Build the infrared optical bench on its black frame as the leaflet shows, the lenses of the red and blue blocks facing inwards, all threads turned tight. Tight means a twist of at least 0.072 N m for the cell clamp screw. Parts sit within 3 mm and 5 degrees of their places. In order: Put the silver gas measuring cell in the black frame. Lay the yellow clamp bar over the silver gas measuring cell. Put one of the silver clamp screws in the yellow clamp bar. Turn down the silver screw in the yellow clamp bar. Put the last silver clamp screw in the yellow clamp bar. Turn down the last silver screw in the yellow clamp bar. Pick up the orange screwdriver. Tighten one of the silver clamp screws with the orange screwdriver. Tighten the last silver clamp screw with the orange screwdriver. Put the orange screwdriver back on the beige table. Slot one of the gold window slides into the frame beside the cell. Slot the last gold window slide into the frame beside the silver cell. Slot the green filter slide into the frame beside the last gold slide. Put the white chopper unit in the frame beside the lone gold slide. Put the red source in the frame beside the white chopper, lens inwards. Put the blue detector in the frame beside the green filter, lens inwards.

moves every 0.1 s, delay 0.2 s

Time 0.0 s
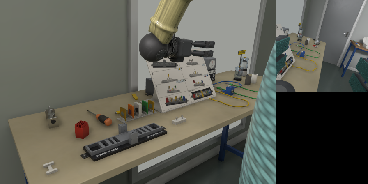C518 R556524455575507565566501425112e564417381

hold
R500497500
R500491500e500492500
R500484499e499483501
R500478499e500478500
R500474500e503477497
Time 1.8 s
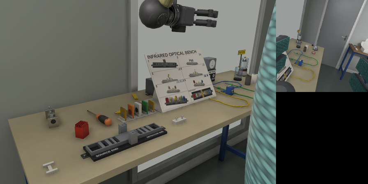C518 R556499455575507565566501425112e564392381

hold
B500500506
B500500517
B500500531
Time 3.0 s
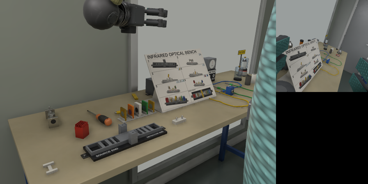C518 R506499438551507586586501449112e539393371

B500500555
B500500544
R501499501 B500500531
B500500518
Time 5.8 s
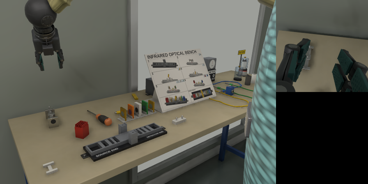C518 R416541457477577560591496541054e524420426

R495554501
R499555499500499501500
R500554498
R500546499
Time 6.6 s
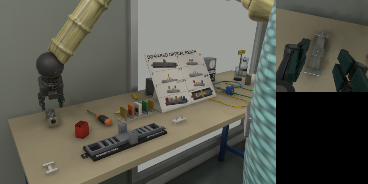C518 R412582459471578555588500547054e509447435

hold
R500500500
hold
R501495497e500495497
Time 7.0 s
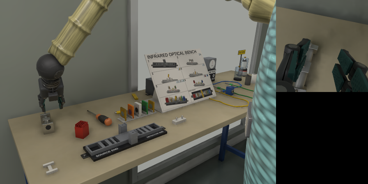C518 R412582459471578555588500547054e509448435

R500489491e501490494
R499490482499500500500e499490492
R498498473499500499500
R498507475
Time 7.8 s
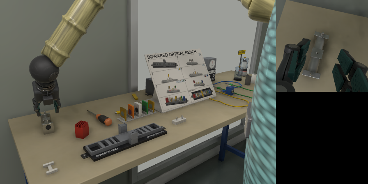C518 R412583448471579554588500547054e506445430

hold
hold
hold
hold
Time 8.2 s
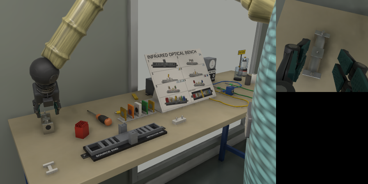C518 R411584448471579554588500547054e505447430

R500499499
hold
hold
hold
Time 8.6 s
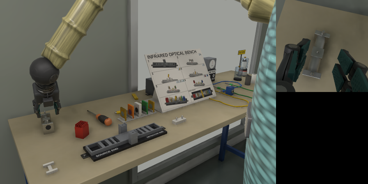C518 R411584448471579554588500547054e505446430

R500508492
R500516485
R500522488
R500523496
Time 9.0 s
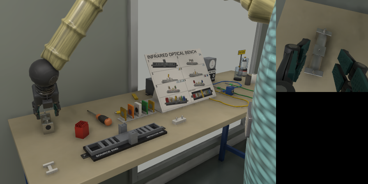C518 R412586446471579554588500547054e504447430

R500517501
R501509501
hold
hold
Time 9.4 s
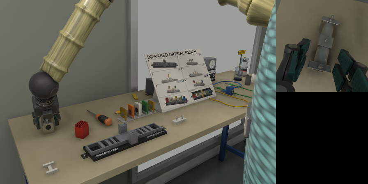C518 R411594444471579554588500547054e500453429

R500499499500500500477
R500500500
hold
hold
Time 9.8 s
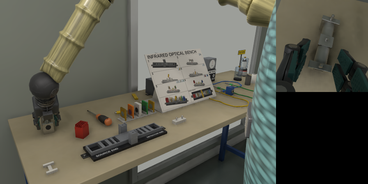C518 R412595444471579554588500547050e500454429

hold
hold
R500484499
R500466499
R503452499499498499500
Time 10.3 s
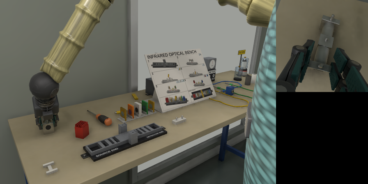C518 R412595444471579554588500547039e500454429

R510450498499495498500e527462502
R522455498497489496500e537460507
R535466497496483493500
R545479497495477492500
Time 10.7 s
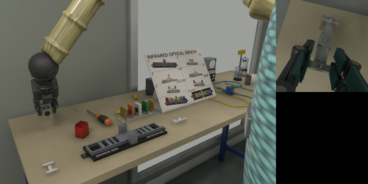C518 R413577444470580552586499551039e509441430

R550491495494473492500
R553498494494471493500
R553500494494471495500
R555500495495471496500
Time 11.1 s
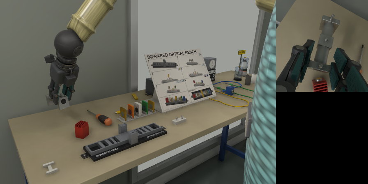C518 R431567442465587535565495576039e531428439

R554500495496471498500
R545500495496475500500
R536501496497480501500
R532501497498482501500e544508518
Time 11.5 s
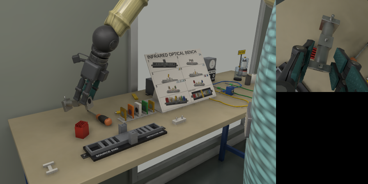C518 R455567440459590512526499597039e556424449

R533501497498482501500e557522528
R536500497498481503500e565531529
R536500497498481504500e568536527
R535500496498481505500e571541524
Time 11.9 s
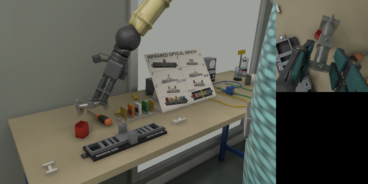C518 R469567439456590496497503600039e576427457

R535500495498480506500e572546519
R536501495499480506500e573552514
R537509496499481507500e566553509
R538521496498481508500e556552505
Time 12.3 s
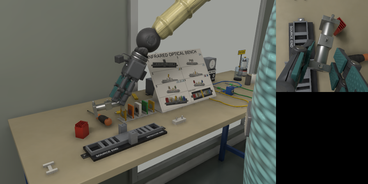C518 R485567438453586480468504595039e607444467

R529529496499485507500e537544504
R515531497500492504500e514533505
R505524498e502518505
Re498507502
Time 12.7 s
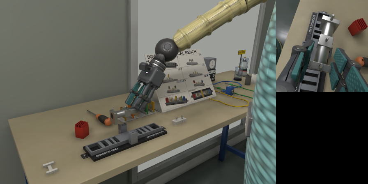C518 R500574437450580466444501583039e630466470

R499500499
hold
hold
R498504499499499500500
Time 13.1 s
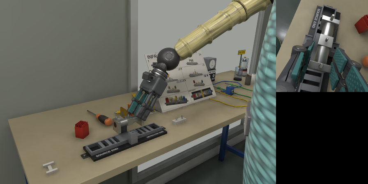C518 R501581436451579465442500581039e630471472

R496510496
R497514495e491507504
R499514496e492505503
R500510498e495507502
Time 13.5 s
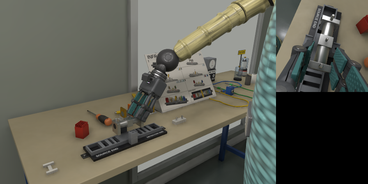C518 R500583436451579464441501581039e629473472

R500506499
R500505500
R500506499
R500506499
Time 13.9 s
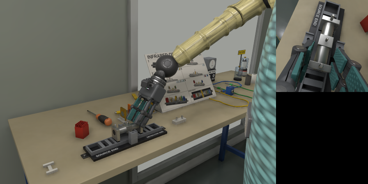C518 R500588435451579464441501581039e627475474

R500506499
R500504499
hold
hold
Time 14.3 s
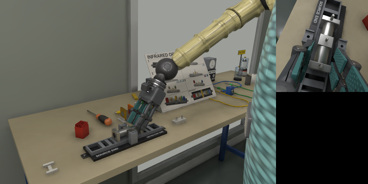C518 R500591435451579464441501581039e625476474

R500500499500500500514
hold
hold
hold
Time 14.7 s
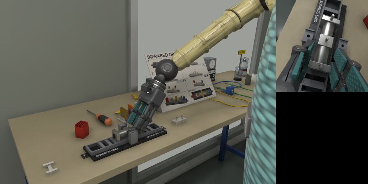C518 R500591435451579464441501581039e625477474

hold
R500490500
R499474500500500500540
R495469509497507494540
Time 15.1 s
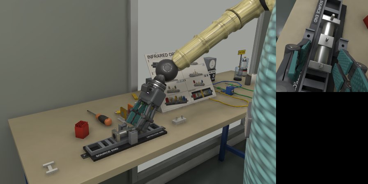C518 R500591435451579464441501581053e625477474

R488476523493518485537e473456497
R481487535490528479500e451448497
R478497540489533476500e437450495
R480501542491535476500e432455492
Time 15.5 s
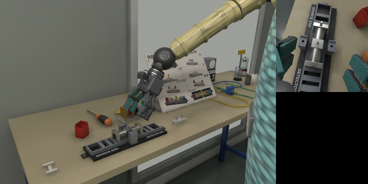C518 R498580440455582466453510588095e623466472

R482502542493536476500e432461489
R485502542495537477500e434465485
R487502542497538478500e444477487
R491501544499539479500e455489491
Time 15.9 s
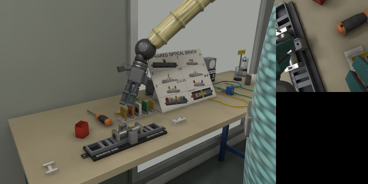C518 R489581458471592473511531594102e595447469

R496502544500539480500e458493491
R499502545502539481500e460496492
R499502545505540481500e465502494
R502502545507540482500e465504494
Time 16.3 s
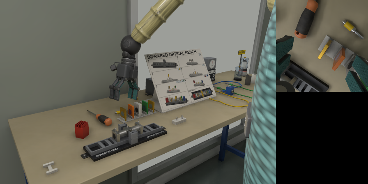C518 R485582477489598481570521569102e574441465

R505502545508540483500e464505493
R505501545510540484500e466509495
R505502544512540485500e464511493
R506502545514540486500e465514494
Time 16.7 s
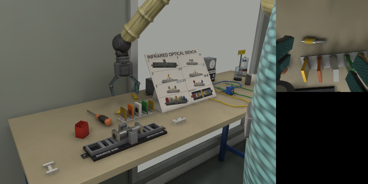C518 R485583498507599490599494515102e558443462

R507502545516539487500e466518495
R508502546518539488500e468523497
R508502546520538488500e467527496
R508502546521537489500e471532499
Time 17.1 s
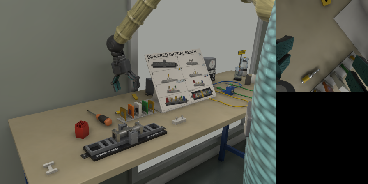C518 R487584517525597499586477454102e543450460

R507503546523536490500e472537499
R507509538521530492500
R505519524515519495500
R504517512508509498500e493524503
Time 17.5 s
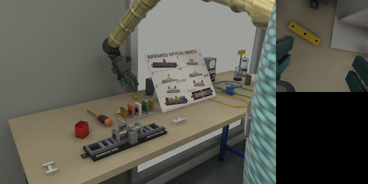C518 R489585537543590508542488410102e530464459

R504508505e500511504
R503500501501500500500e502501501
hold
hold
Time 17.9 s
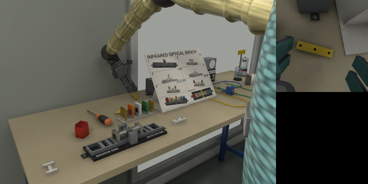C518 R490591544548587511523499403102e525475459

R504503503
R510509508500499500500
R514513511
R514514511
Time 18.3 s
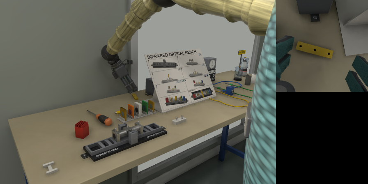C518 R491592545549587512524500403102e526475460

R512514508501499500500
R511514504
R507510502
R504506501500500500500
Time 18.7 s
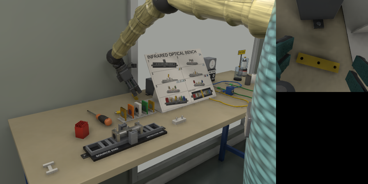C518 R497598550548587512525500403102e528481462

R502503500
hold
hold
R500498498500500500478
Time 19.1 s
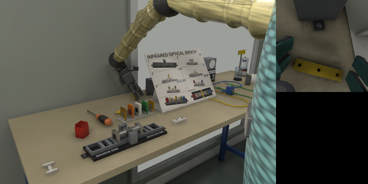C518 R499602551549587512525500403102e529483463

hold
hold
hold
R500500500
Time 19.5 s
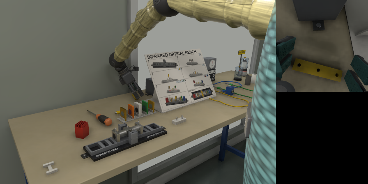C518 R499602550549587512525500403090e529483463

hold
R500500499500500500492
hold
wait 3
R491486494
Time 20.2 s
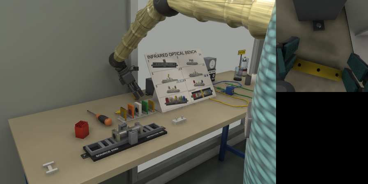C518 R499602550548587513525500403087e529483463

R482472488
R476462478
R476462468
R478466459500498500500e491457482
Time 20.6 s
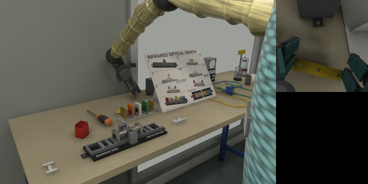C518 R494594547548587513525500403087e528478462

R485474453500497500500
R494484449499496500500
R500492446499496500500
R503496444499495500500
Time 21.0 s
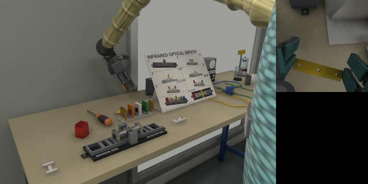C518 R486582529547587515529501404087e525459454

R503496443499495499500
R503497443499495499500e493469476
R504497443499494500500
R504497444500494500500
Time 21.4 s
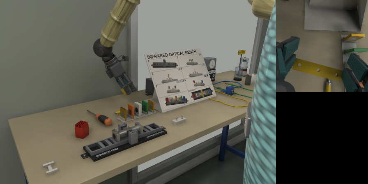C518 R488580505546587519536501407087e525442445

R505498444500495499500
R504498444499495499500
R503498444499494500500
R504498444499494500500
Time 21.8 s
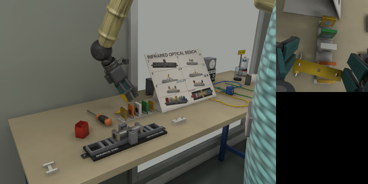C518 R490579480545586523544501410087e521430433

R504497443499495499500
R504497444500495499500
R503498444500495499500
R503499444499495499500
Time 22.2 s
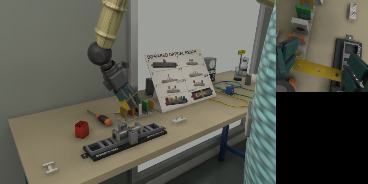C518 R493578456543586527552500415087e516421420

R503502448499495499500
R503513464500496500500
R501522481e476513481
R499517493e483511489
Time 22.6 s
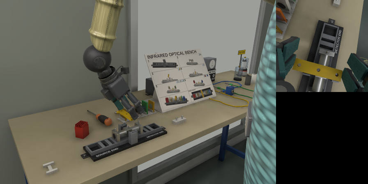C518 R495578433542586531559500419087e510416404

R499506499499500500500e494504496
hold
hold
R499499499
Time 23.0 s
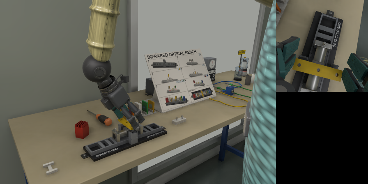C518 R495584431542586530560500420087e503420399

hold
R499500500
hold
hold
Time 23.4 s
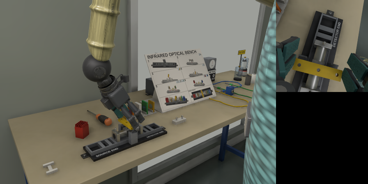C518 R494584430541586531560500420087e503419398

R501501502500500499500
R503503503
R502504502
R501503500
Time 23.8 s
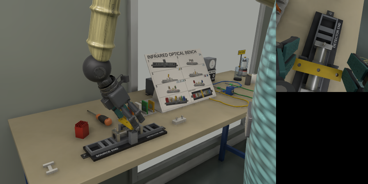C518 R495584431542585530560499420087e503420399

R500504499
R500506499
R500506500
R501504501
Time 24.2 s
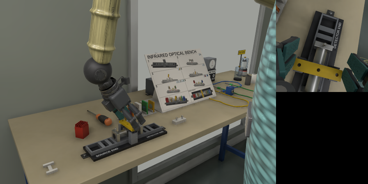C518 R495586431542585531560499420087e502421399

R500502500
hold
R500501499
R500502499
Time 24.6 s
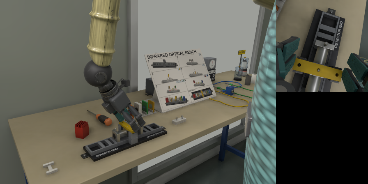C518 R495588431542585530560499420087e500423400

hold
hold
R500501500500500499514
hold
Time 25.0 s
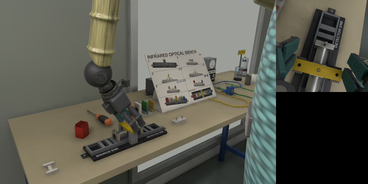C518 R495588431542586531560500420087e500423399

hold
hold
R502492500499499500500
R504479501498497500500
